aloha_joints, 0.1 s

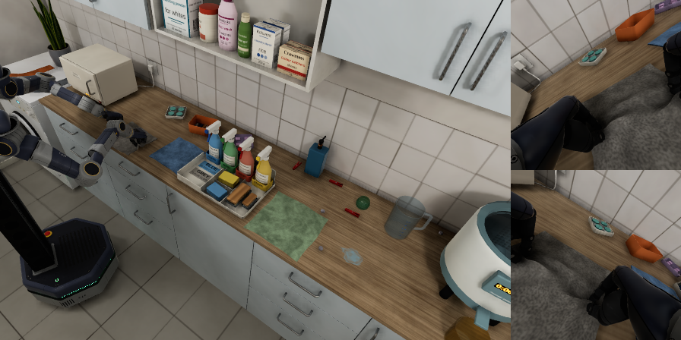R joints 23 53 -77 77 38 -56 37, 570 1 17, -4 15 -99, 94 33 1, 0, tips 16 34 125, 18 51 125, 6 44 67, -10 40 59, -21 40 54. L joints 49 64 -104 101 24 -68 89, 520 165 18, 7 -15 -99, -94 -34 -1, 0, tips 16 -37 125, 16 -54 126, 6 -45 63, -10 -43 56, -22 -42 51. Torso joints 636. Base. Camera 334 -1471 1197, 41 58 -70, 85 -52 7
[0.864, 1.115, -1.814, 1.759, 0.419, -1.190, 1.552, 0.00, 0.016, -0.037, 0.125, 0.016, -0.054, 0.126, 0.006, -0.045, 0.063, -0.010, -0.043, 0.056, -0.022, -0.042, 0.051, 0.397, 0.931, -1.348, 1.346, 0.660, -0.976, 0.642, 0.00, 0.016, 0.034, 0.125, 0.018, 0.051, 0.125, 0.006, 0.044, 0.067, -0.010, 0.040, 0.059, -0.021, 0.040, 0.054, 0.636, 0.000, 0.000, 0.000]

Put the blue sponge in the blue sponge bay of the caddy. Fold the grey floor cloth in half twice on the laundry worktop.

[0.862, 1.114, -1.814, 1.755, 0.419, -1.188, 1.552, 0.00, 0.016, -0.054, 0.119, 0.019, -0.037, 0.120, 0.006, -0.045, 0.063, -0.010, -0.044, 0.056, -0.021, -0.041, 0.052, 0.396, 0.928, -1.351, 1.340, 0.659, -0.971, 0.639, 0.00, 0.017, 0.050, 0.120, 0.019, 0.037, 0.120, 0.006, 0.044, 0.064, -0.010, 0.041, 0.056, -0.021, 0.040, 0.053, 0.636, 0.000, 0.000, 0.000]
